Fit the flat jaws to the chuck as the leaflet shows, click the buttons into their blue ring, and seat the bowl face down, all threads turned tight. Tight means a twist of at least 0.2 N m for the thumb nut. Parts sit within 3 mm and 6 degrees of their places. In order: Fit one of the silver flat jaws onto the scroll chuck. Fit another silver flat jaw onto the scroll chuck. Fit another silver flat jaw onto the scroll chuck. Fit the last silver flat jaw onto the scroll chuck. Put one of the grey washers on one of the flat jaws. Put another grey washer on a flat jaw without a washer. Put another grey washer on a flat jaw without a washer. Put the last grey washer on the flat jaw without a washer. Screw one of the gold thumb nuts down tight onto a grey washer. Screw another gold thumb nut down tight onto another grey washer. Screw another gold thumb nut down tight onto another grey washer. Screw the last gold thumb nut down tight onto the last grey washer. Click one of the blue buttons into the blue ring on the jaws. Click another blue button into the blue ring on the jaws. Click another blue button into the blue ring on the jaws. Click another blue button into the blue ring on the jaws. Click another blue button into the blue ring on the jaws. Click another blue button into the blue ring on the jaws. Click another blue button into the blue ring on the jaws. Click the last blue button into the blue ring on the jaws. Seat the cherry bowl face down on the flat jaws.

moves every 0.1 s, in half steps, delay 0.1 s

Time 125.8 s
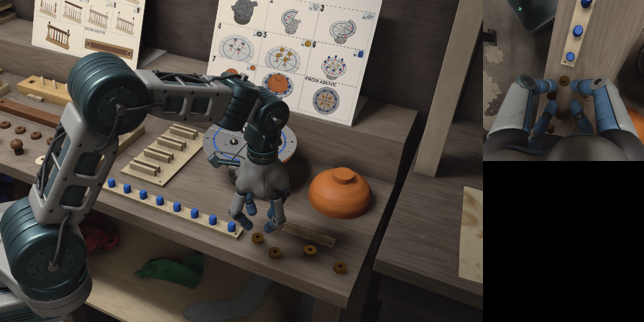C536 R510675440500600500583500555040t500470657i529500658m500529658r471500657e452582406

R500552500
R500552502
R500546500
R500536500
R500522500
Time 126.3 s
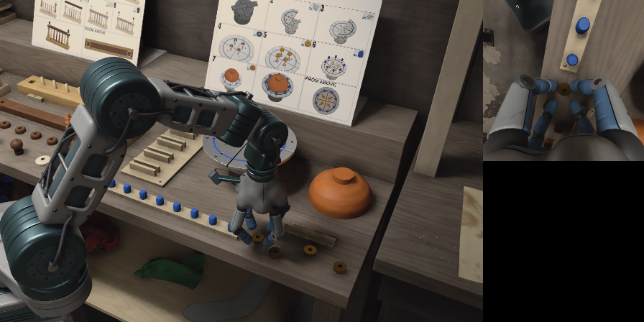C536 R510686440500600500583500555040t500470657i529500658m500529658r471500657e456585408

hold
Rr499500500
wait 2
Rt500505500i495500500m500495500r504500500
hold
Rt500505500i495500500m500495500r504500500
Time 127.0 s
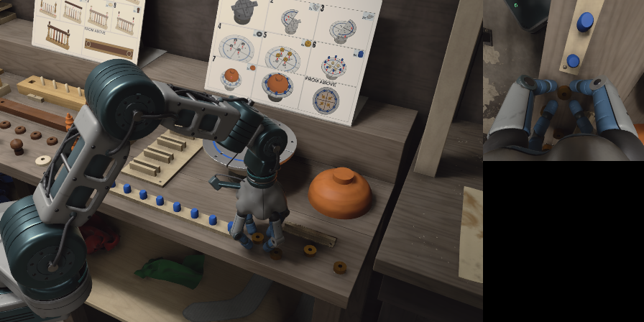C536 R510689440500600500583500555036t500472657i527500658m500527658r472500657e457586408

Rt500505500i495500500m500494500r504500500
Rt500505500i494500500m500495500r504500500
Rt500501500i499500500m500494500r504500500
Rt500499500m500494500r504500501
Rt500498500m500499500r504500501
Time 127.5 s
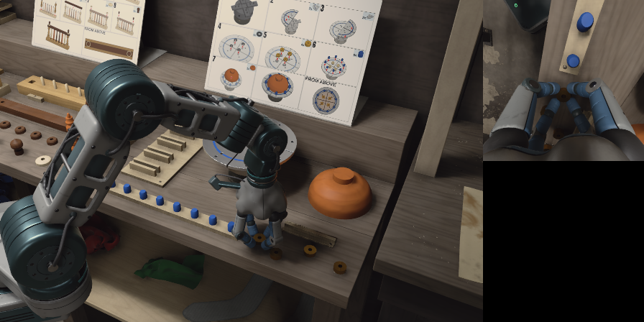C536 R510689440500600500583500555024t500478658i522500658m500520658r478500657e457586408

Rr505500500
Rt500502499i497500498m500496498r503500498
Rt500506498i491500497m500490496r507500496
Rt500507497i489500496m500488495r509500495
R500488500t500508497i488500495m500488495r510500495
